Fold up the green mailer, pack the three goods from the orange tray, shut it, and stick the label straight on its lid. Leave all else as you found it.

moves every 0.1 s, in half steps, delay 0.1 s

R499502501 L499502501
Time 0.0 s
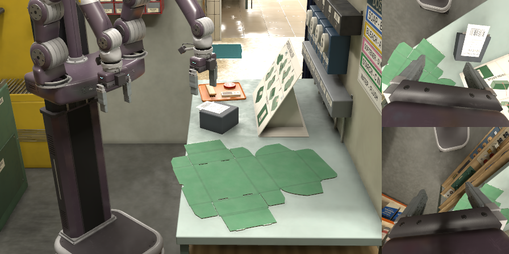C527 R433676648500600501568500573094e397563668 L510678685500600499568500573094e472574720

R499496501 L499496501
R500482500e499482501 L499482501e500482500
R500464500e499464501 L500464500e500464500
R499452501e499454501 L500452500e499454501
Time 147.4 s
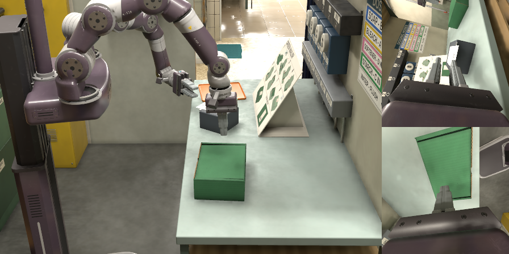C527 R523686607507600499401507513000e473575608 L503700729556507418493600504024e452630759

R520500429 L522538465
R520502429 L524522462500500497500
R516502433 L523510467
R510500457 L516502474
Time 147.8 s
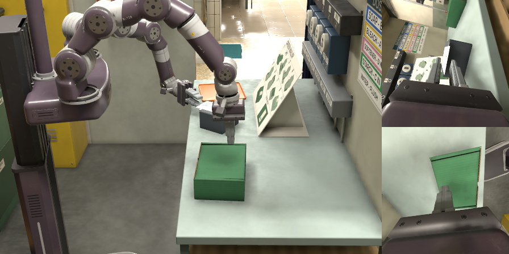C527 R528686593507600499401507513000e475578600 L507706723556505418496600503024e455640754

L509500481
L503500491
L500502497
hold
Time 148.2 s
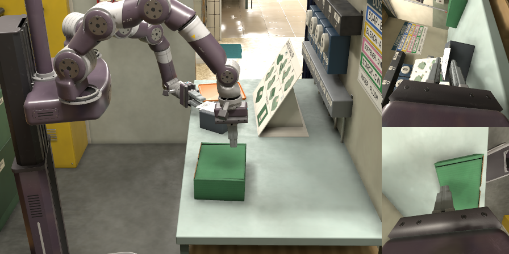C527 R529686589507600499401507513000e476579597 L510706720557505418496600503024e457640751

L499500499500500500476
hold
hold
hold
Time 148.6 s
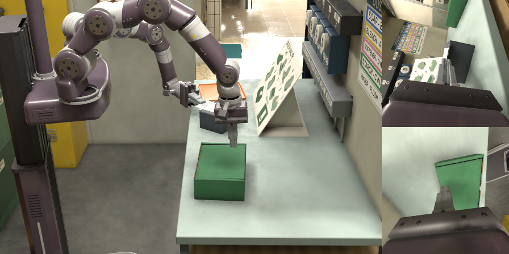C527 R529686589507600499401507513000e476579597 L510706719557505418496600503000e457640751

hold
hold
hold
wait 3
L497488500
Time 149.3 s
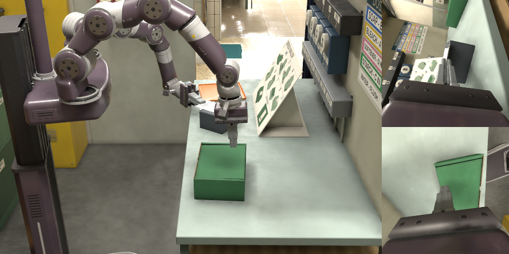C527 R529686589507600499401507513000e476579597 L510706719557505418496600503000e457640751

L496470502
R497500500 L496438504
L493412502
L489408479500498500500
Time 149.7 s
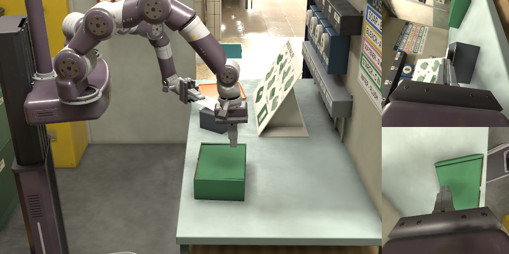C527 R529686589507600499401507513000e476579597 L509700720557505418496600503000e458633753

L488424451500494500500
L493454420500492500500
L500482401499490499500
L504500394499488499500
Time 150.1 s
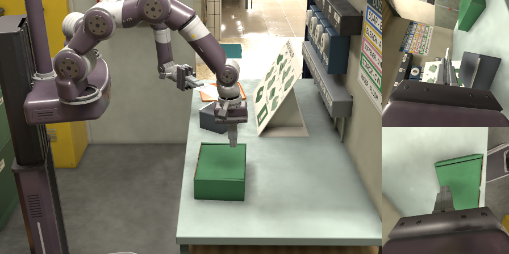C527 R528686589507600499401507513000e476579597 L508685711561506421495600504000e461615749

L505504392500486500500
L505504392500486500500
L505506392500486500500
L505506392500486500500
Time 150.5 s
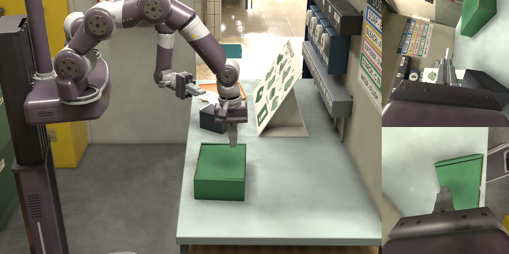C527 R529686589507600499401507513000e476579597 L510685689568505427495600503000e470614732

L505506392500486500500
L505506392500486500500
L504506394500484500500
L504506394500484500500
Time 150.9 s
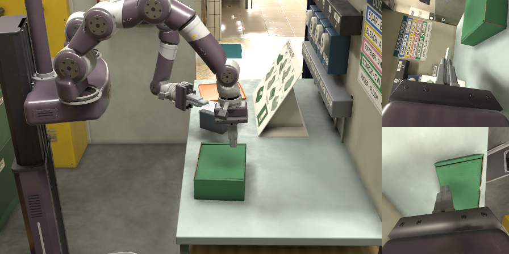C527 R529686589507600499401507513000e476579597 L512686666575506434494600502000e476615706

L502506392500484500500
L499508392501484501500
L496510393501484501500
L492512394501486499500
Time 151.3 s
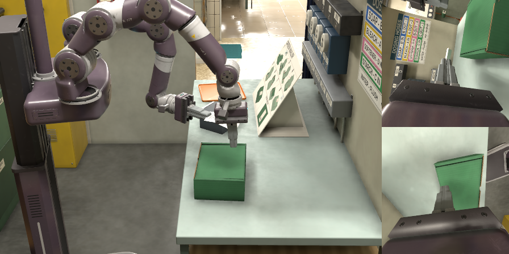C527 R529686589507600499401507513000e476579597 L513687644582506443494600502000e472616676

L489512394501486499500
L487514394500484500500
L485516396499484501500
L484516394500488500500
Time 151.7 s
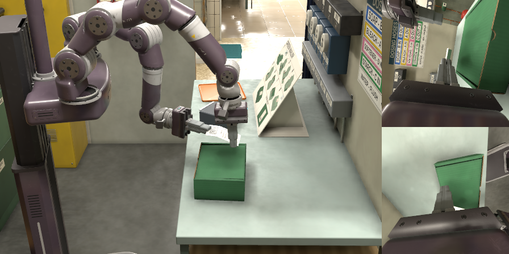C527 R529686589507600499401507513000e476579597 L513689625586506450494600502000e460618652

L484516400501492501500
L488510437
L494504475
hold
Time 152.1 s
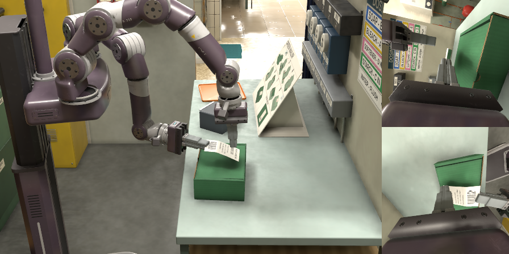C527 R528686589507600499401507513000e476579597 L510692603590506457494600501000e449622639

hold
hold
hold
hold
L499500504
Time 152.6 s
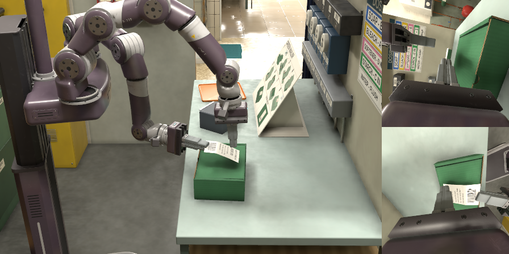C527 R528686589507600499401507513000e476579597 L510692603590507457493600501000e448622639

hold
hold
hold
R502516527 L497528500502498516500
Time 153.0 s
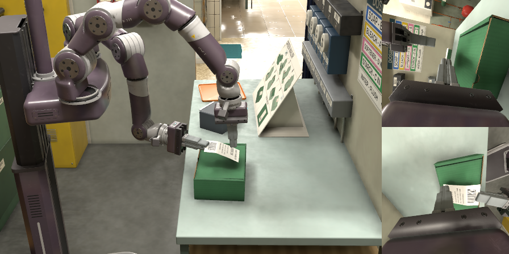C527 R528686589507600499401507513000e476579597 L510692603590507457493600501000e448622639

R507534551500498497500 L493550499504498528500
R510548559 L494550500504498528500
R509550552 L496538502503500520500
R505560535 L497526503502500510500
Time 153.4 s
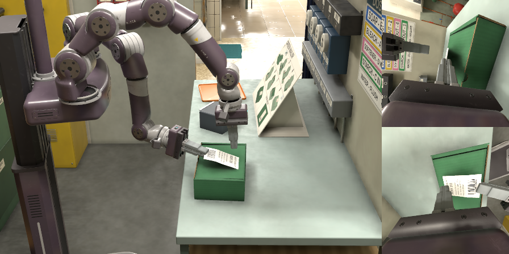C527 R530692597508600499401508513000e479583601 L510699603588520458479598503000e448621639

R502566518500498497500 L497516503
R500560506 L497508500
R499546501
R499534501
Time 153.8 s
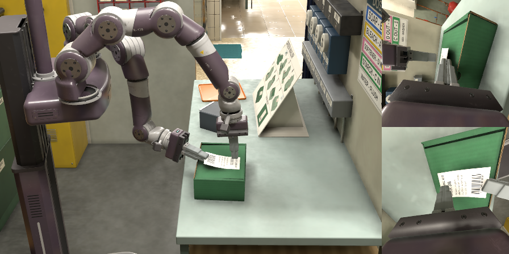C527 R531704601508600499401508512000e483592604 L509703603588524458475597503000e448623639

R499526501 L499500501500500500510
R499514501 L499498501500500500509
R499510501 L496496504
L481494515
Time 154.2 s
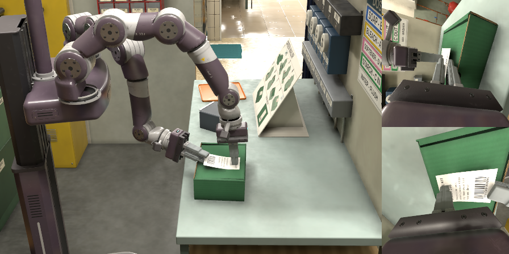C527 R531709602509600499401509512000e484595604 L509703603588524458475597503009e448623639

R499508501 L466496531
R496496502e501506501 L466496556e509484503
R489486503 L481494578
R469490507 L502486598498500496500
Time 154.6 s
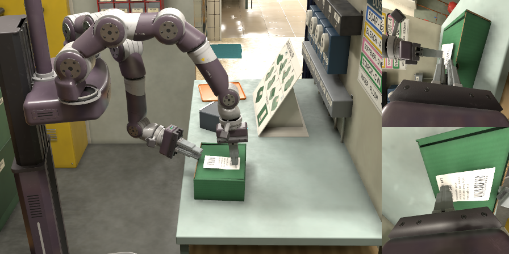C527 R530709602508600499401508512000e484595604 L504702609587525458474597504009e448620639

R452502507 L515480607498500493500
R462514505 L521480613497500492500
R484520502 L523480612497498492500
R497518503 L525480614498498490500
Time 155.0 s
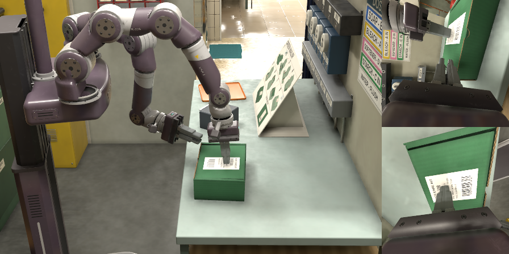C527 R523708602509600499401509512000e481592604 L506698630588522458478597503009e459618651

R499510501 L523482612498500490500
R496498502 L525482611498500490500
R489488503 L525482605497500492540
R470490505 L515486569498500493540
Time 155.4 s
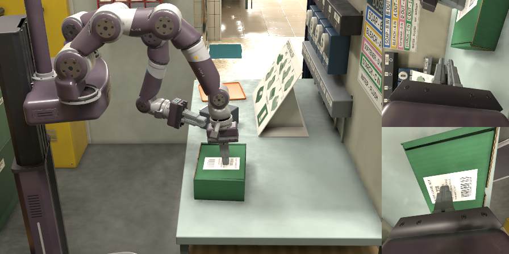C527 R523709603509600499401509512000e481592604 L510694653589516458484599502009e471618673

R453500506 L502494527498500496540
R462516503 L497498503500500497515
R484522499 L497502497500500500500
R497516500
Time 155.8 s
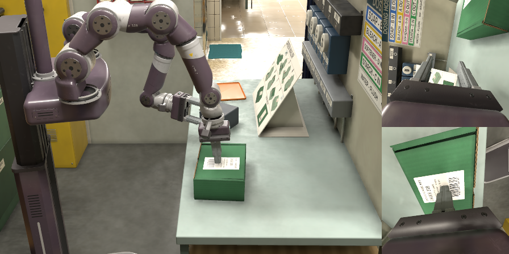C527 R516709603509600499401509512000e479589605 L512692662590513457487599502060e474618684

hold
R497500500
R490488502
R470490505 L499500501
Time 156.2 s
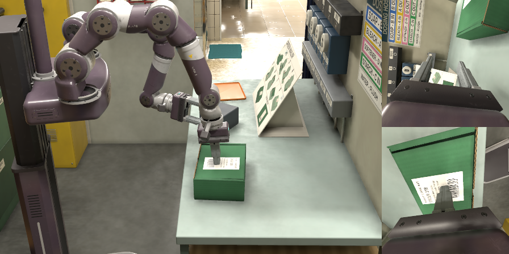C527 R516709603509600499401509512000e479589605 L512692662590513457486599502060e474618683

R453500506
R462516505
R484522502
R497518500
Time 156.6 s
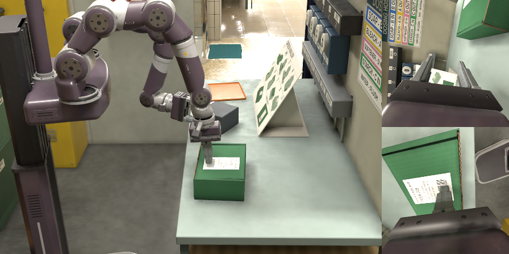C527 R509709604509600499401509512000e477587605 L512692662590513457486599502060e474618684

R497510500
R497490500
R496464499500500500540
R493428496500500500540
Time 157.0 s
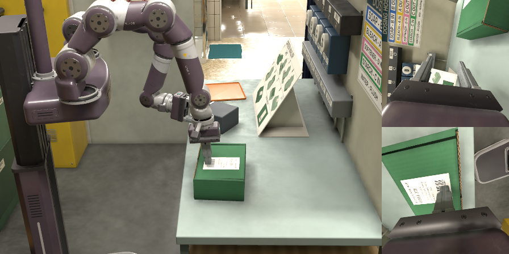C527 R509709604509600499401509512000e477587605 L512692662590513458486599502060e474618684

R484406488500500500540
R475412460500500500532
R471432429
R469452408
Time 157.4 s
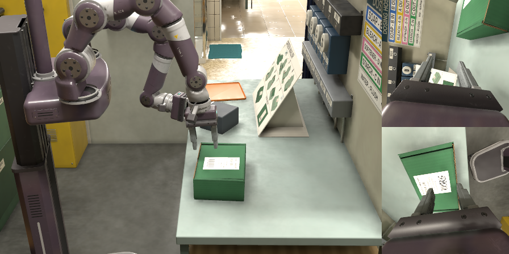C527 R507692601510600499401510512060e468573603 L512692662590513457486599501060e474618684

R468464399
R467468398
R467470403
R478480438
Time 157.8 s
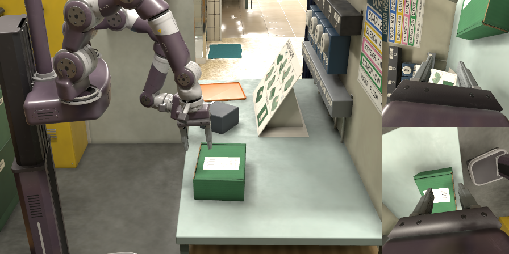C527 R501683581510600500401510512060e460566592 L512692662590513457486599502060e474618684

R491494475
R497500497497500503500
hold
hold
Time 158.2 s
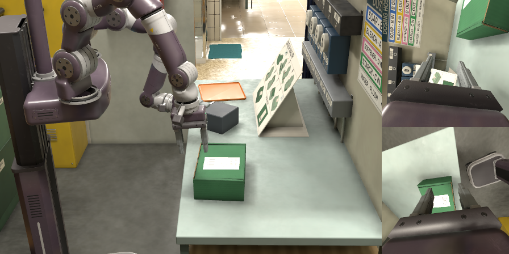C527 R498681573509600499401509512060e457565588 L512692662590513458486599502060e474618684

R499502499
hold
hold
hold
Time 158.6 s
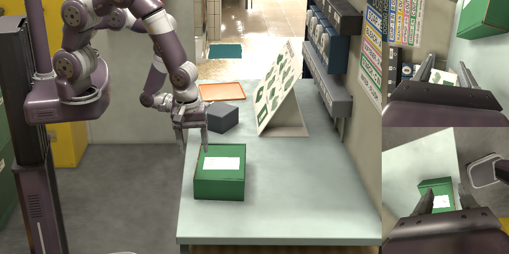C527 R498681573508600499401509512060e458565588 L512692662590513457486599502060e474618684

hold
hold
hold
hold
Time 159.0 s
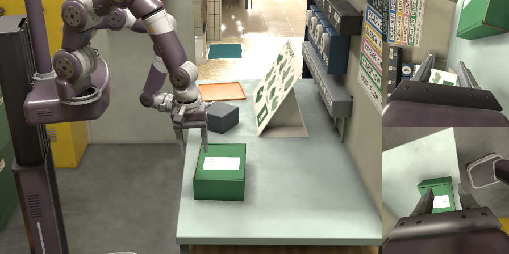C527 R499681573508600499401509512060e458565588 L512692662590513457486599502060e474618684

hold
hold
hold
hold
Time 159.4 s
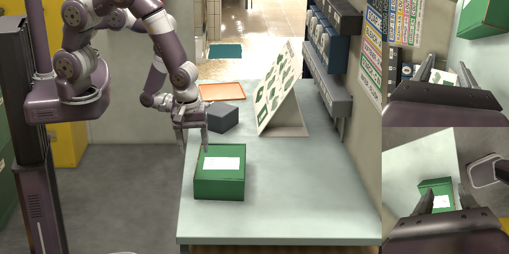C527 R499681573508600499401509512060e458565588 L512692662590513458486599502060e474618684

done
